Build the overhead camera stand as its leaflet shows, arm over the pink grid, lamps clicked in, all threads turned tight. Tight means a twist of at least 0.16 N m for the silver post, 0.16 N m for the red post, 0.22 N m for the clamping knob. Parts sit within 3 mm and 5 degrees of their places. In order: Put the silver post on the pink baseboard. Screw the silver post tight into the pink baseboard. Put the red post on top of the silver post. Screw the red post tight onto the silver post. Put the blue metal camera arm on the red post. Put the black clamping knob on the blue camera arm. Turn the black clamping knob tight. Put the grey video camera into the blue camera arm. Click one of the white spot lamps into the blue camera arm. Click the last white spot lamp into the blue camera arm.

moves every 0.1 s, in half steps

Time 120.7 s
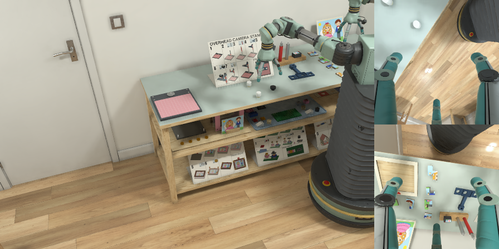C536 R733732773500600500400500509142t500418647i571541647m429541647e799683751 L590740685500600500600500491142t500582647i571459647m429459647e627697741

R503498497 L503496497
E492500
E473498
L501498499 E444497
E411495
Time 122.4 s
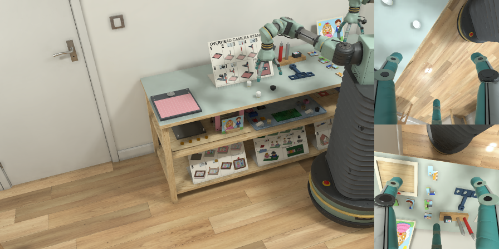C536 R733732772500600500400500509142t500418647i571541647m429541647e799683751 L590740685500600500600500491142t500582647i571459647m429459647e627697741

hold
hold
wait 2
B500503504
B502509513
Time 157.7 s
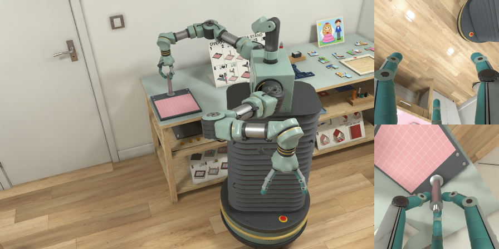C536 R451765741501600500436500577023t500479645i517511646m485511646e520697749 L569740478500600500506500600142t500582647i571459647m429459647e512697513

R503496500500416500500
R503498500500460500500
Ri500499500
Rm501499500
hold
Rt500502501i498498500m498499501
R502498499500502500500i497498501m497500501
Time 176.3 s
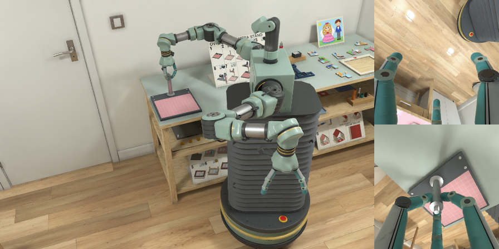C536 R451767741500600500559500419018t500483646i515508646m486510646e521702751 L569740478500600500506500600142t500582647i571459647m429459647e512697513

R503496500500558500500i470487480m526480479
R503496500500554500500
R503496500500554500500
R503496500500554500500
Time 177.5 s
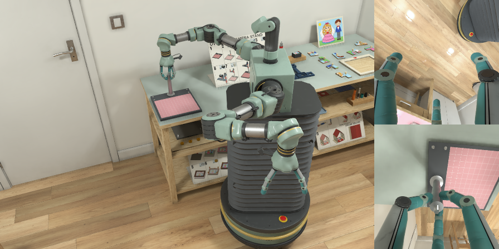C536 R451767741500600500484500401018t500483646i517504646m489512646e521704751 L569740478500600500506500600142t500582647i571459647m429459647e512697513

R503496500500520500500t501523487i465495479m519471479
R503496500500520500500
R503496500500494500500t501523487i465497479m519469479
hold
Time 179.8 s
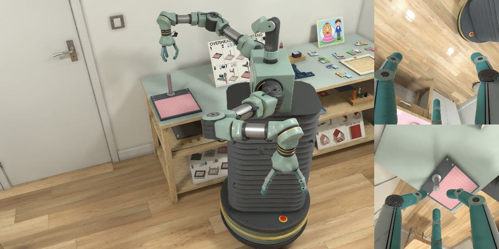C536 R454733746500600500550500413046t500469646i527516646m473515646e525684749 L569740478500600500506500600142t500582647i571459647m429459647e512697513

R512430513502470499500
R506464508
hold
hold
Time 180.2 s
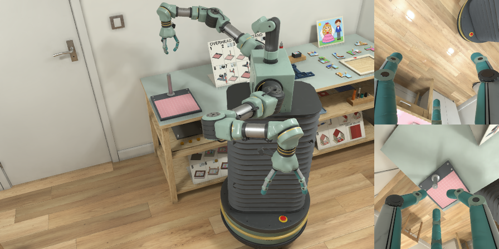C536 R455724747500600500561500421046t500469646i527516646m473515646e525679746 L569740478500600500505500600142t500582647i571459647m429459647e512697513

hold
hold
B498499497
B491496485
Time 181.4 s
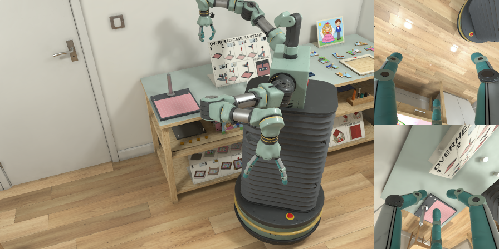C536 R512724783500600500540500408046t500469646i527516646m473515646e577679764 L557740494500600500529500596142t500582647i571459647m429459647e509697542

B486489475
B476481457
B468476445
B465474441
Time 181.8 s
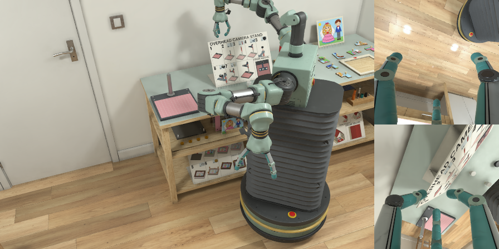C536 R544724799500600500528500404046t500469646i527516646m473515646e603679772 L551740507500600500541500591142t500582647i571459647m429459647e510696556

R509496501499500502500 B468476447
B477482461
B489491480
B494494486
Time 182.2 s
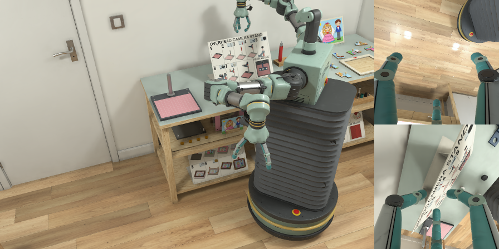C536 R570724808499600500518500402046t500469646i527516646m473515646e630679776 L550740517500600500550500587142t500582647i571459647m429459647e513698574

B491488476
B482478458
B475470445
B472467441
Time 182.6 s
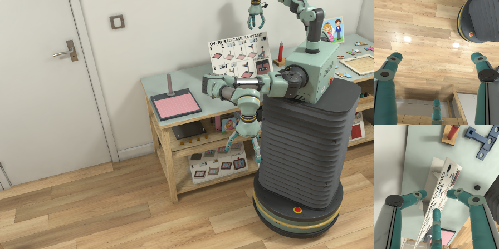C536 R603724820500600500505500400046t500469646i527516646m473515646e655679779 L545740533500600500561500580142t500582647i571459647m429459647e516696590

B474469445
B481476457
B490487476
hold
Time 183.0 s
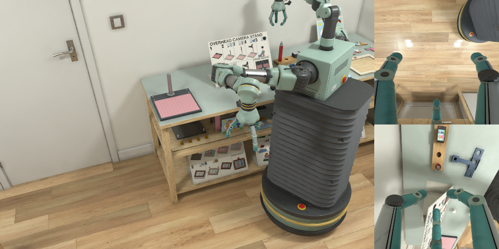C536 R633724826499600500495500400046t500469646i527516646m473515646e683679780 L545740547500600500569500573142t500582647i571459647m429459647e523698610

hold
hold
hold
hold
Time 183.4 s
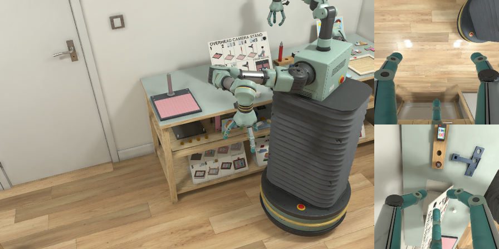C536 R631724825500600500495500400046t500469646i527516646m473515646e683679780 L544741546500600500568500573142t500582647i571459647m429459647e523697610

hold
hold
hold
hold
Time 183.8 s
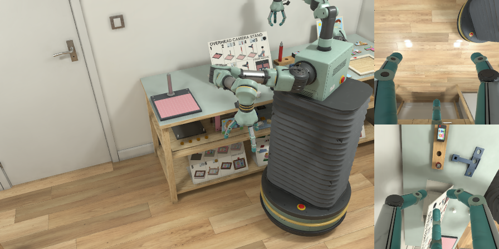C536 R631724825500600500495500400046t500469646i527516646m473515646e683679780 L544740546500600500568500573142t500582647i571459647m429459647e523697610

hold
hold
R514516503500486500500
R525540506500468500500
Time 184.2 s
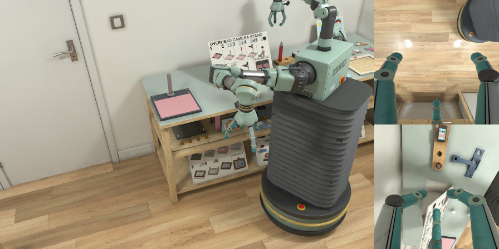C536 R632726826500600500500500400046t500469646i527516646m473515646e684679780 L544740546500600500568500573142t500582647i571459647m429459647e523697610

R544572514500446500500
R558594517500428502500
R561610520500418502500
R556612517500420502500
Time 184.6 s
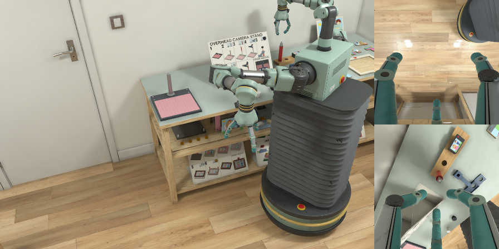C536 R641743829500600500544500410046t500469646i527516646m473515646e694688783 L544740546500600500568500573142t500582647i571459647m429459647e523697610

R537594510500446500500
R520568504500474500500
R506536499
hold
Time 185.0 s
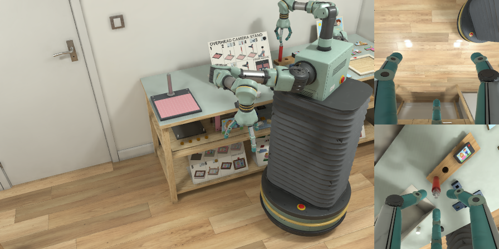C536 R645756830500600500559499419046t500469646i527516646m473515646e698695784 L544740546500600500568500573142t500582647i571459647m429459647e523697610

hold
hold
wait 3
R500512498
R500526500
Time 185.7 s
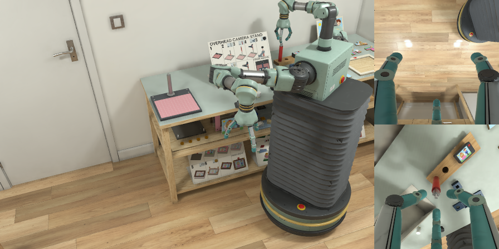C536 R645756830500600500559500419046t500469646i527516646m473515646e699695784 L544740546500600500568500573142t500582647i571459647m429459647e523697610

R500540500500498500500
R500544500
R500544498
R502544498502500500500
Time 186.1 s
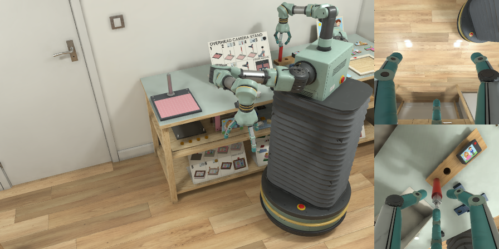C536 R644764830500600500559500420046t500469646i527516646m473515646e698699785 L544740546500600500568500573142t500582647i571459647m429459647e523697610

R502540498
R502536498
R502522498
R502510498
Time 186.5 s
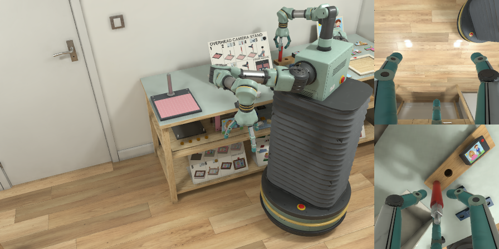C536 R645771830500600500559500420046t500469646i527516646m473515646e699703785 L544740546500600500568500573142t500582647i571459647m429459647e523697610

hold
hold
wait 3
Rt500504500i496498500m504498500
hold
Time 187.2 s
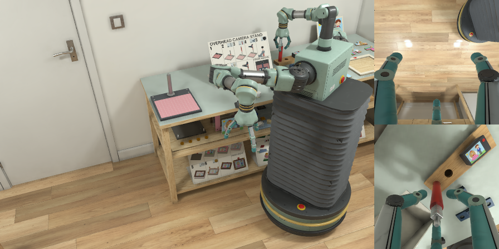C536 R645772830500600500559500420043t500471646i526515646m474514646e699703785 L544740546500600500568500573142t500582647i571459647m429459647e523697610

hold
Rt500504500i496498500m504498500
Rt500504500i496498500m504498500
Rm504498500
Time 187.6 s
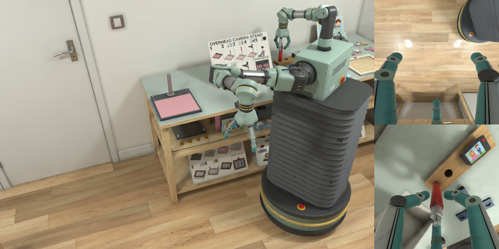C536 R645772830500600500559500420033t500476646i521513646m479512646e699703785 L544740546500600500568500573142t500582647i571459647m429459647e523697610

Rt500504500i496498500m504498500
Rt500504500i496498500m504498500
Rt500504500i497498500m504498500
Rt500504500i496498500m504498500
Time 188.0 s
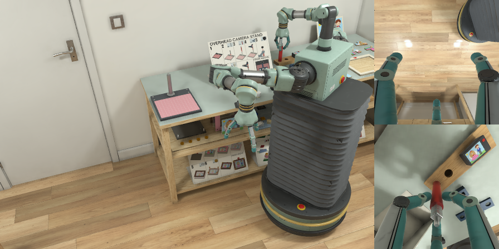C536 R645772830500600500559500420024t500480646i518510646m483510646e699703785 L544740546500600500568500573142t500582647i571459647m429459647e523697610

Rt500504500i496498500m504498500
Rt500502500i496498500m499500500
Rt500504498i495496497m506496497
Rt500513493i484490490m518489489
Rt500517491i479488486m523487485
R500496498t500516492i480489488m522488487
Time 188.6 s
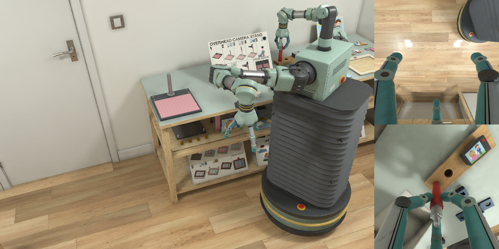C536 R645772830500600500559500420019t500483646i515509646m485509646e699703785 L544740546500600500568500573142t500582647i571459647m429459647e523697610

R500486498
R500472498
R500456498500498500500
R502448498500494500500
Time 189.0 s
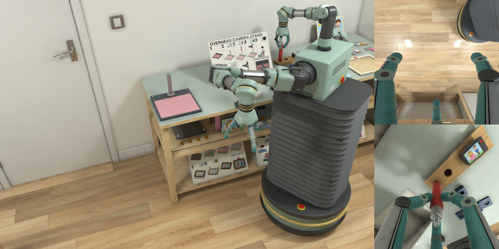C536 R645768830500600500560500420019t500483646i515509646m485509646e699701785 L544740546500600500568500573142t500582647i571459647m429459647e523697610

R501436494500476500500t500516491i479489487m522487486
R503424488500448500500t500519490i477487485m524486484
R502412480500418500500t500521488i474486482m527484481
R503404470500400500500t500522488i473485481m528483480
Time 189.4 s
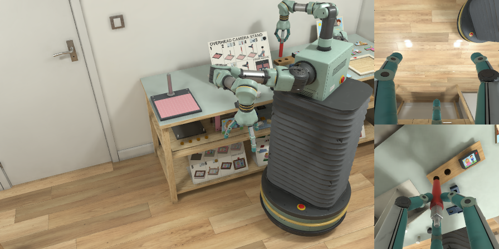C536 R645756829500600500580500440018t500483645i515509646m485509646e700695784 L544740546500600500568500573142t500582647i571459647m429459647e523697610

R503400462500392500500
R504400454500390500500
R507402452500390500500
R507402452500390500500
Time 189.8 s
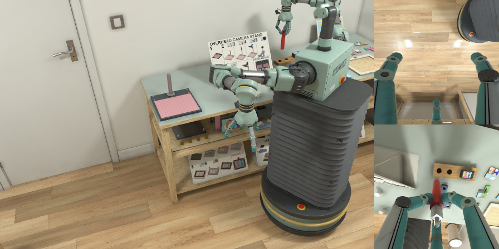C536 R645738821499600501600501504018t500483645i515509645m485509646e703685781 L544740546500600500568500573142t500582647i571459647m429459647e523697610

R505406452500392498500
R504408454500396498500
R505418458498418498500
R506430466498452500500
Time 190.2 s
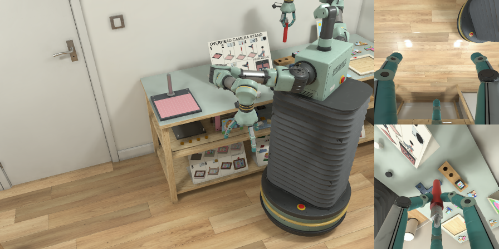C536 R646722813500600501578500563018t500483645i515509645m485509646e705676776 L544740546500600500568500573142t500582647i571459647m429459647e523697610

R503452476e495482493
R503474488500496500500
hold
hold
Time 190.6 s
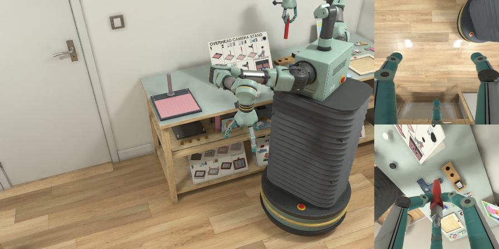C536 R646716810500600501572500569018t500483645i515509645m485509646e705673775 L544740546500600500568500573142t500582647i571459647m429459647e523697610

hold
hold
B502503504
B508511516
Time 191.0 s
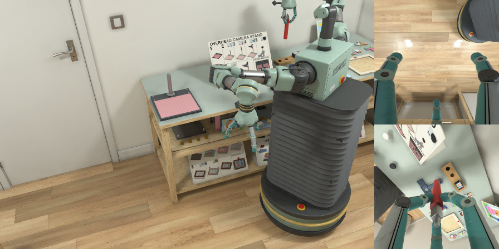C536 R644716810500600500571500570018t500483645i515509645m485509646e705673775 L545740545500600500568500573142t500582647i571459647m429459647e523697609

B517522534
B525533550
B530541561
B533545567
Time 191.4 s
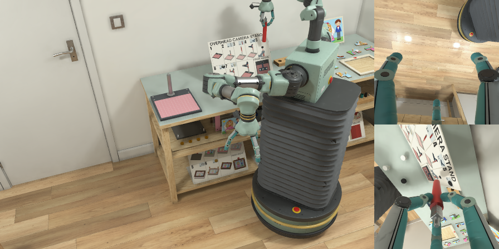C536 R602716803500600500560500580018t500483645i515509645m485509646e672673777 L543740526500600500556500583142t500582647i571459647m429459647e514698589

B533545568
B530542562
B525535552
B518524537
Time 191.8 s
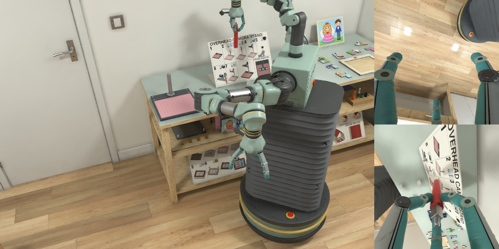C536 R557716786500600501546499589018t500483645i515509645m485509646e629673773 L546741503500600500541499591142t500582647i571459647m429459647e506697559

B509512520
B506506512
B513508519
B525514536
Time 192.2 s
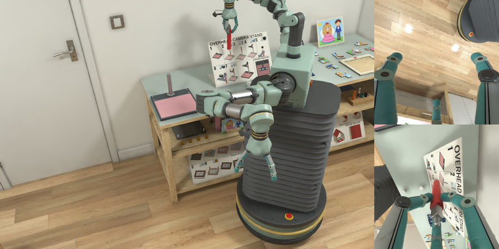C536 R546716783499600500541501591018t500483645i515509645m485509646e616673772 L551739499499600500536501593142t500582647i571459647m429459647e505697551

B536521552
Rt500521488i473486481 B543527563
B546530568
B545529568
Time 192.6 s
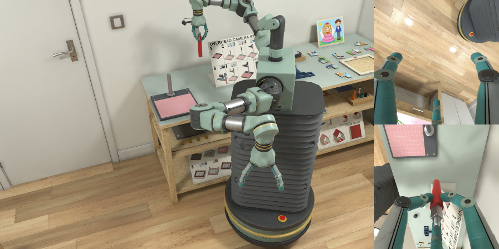C536 R496717761501600501523499597018t500483645i515509645m485509646e572673765 L552741484501600500519500598142t500582647i571459647m429459647e501698530

B540526561
B532521550
B522514534
B511506516
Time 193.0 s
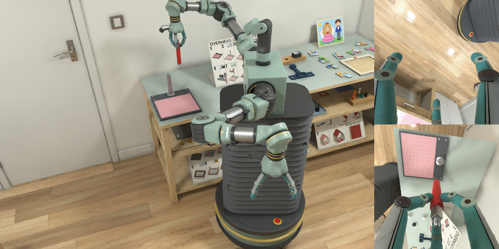C536 R468716741500600501511499599018t500483645i515509645m485509646e538673754 L559741474500600500506500600142t500582647i571459647m429459647e503697510

hold
hold
hold
hold
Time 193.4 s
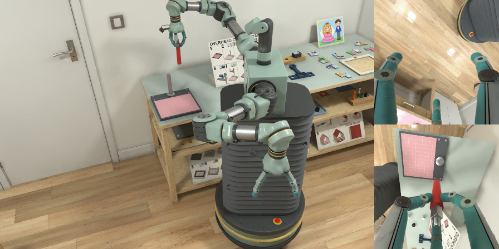C536 R469716743499600500511500599018t500483645i515509645m485509646e537673754 L560740475500600500506500600142t500582647i571459647m429459647e503697509

hold
hold
hold
hold
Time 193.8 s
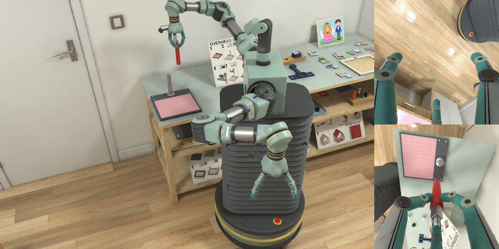C536 R468716742500600500511500599018t500483645i515509645m485509646e536673754 L559740474500600500506500600142t500582647i571459647m429459647e502697510

hold
hold
hold
R489500498500486500500
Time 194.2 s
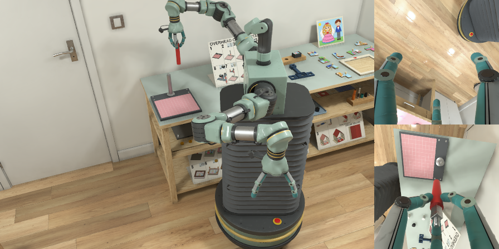C536 R468716742500600500511500599018t500483645i515509645m485509646e536673754 L560740475500600500506500600142t500582647i571459647m429459647e502697510

R473504498500470500500
R451512495500448500500
R436518491500430500500
R430530493500420500500
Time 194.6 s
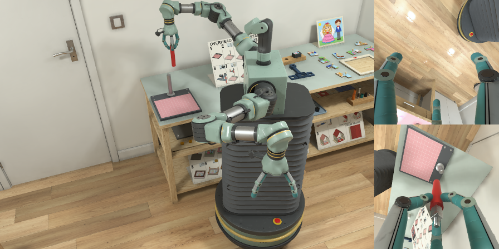C536 R459719742500600500476500597018t500483645i515509645m485509646e529673749 L560740475500600500506500600142t500582647i571459647m429459647e502697510

R437538493500422500500
R458542497500444500500
R480536497498470501500
R497522500
